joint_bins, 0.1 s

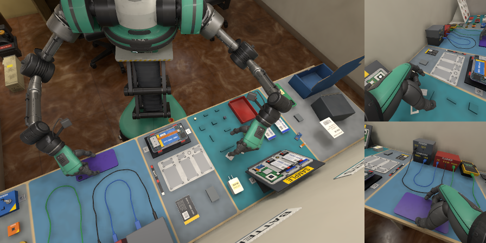R joints 43 46 -31 90 79 -61 5, 572 -193 19, -15 44 -88, 94 35 1, 37, tips 17 11 125, 15 82 125, 6 44 68, -10 40 60, -21 40 54. L joints 36 54 -8 87 87 -76 -6, 549 338 91, -12 -43 -89, -95 31 -2, 52, tips 15 -1 124, 15 -92 125, 6 -44 74, -10 -40 66, -21 -39 59. Torso joints 214. Base. Camera 800 84 754, -47 9 -88, 9 99 6

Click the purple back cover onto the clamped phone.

128 129 129 129 128 127 129 59 128 128 128 128 128 128 128 128 128 128 129 127 128 128 128 128 128 128 128 128 128 128 137 128 128 128 128 128 128 128 128 128 128 128 128 128 128 128 128 128 128 128
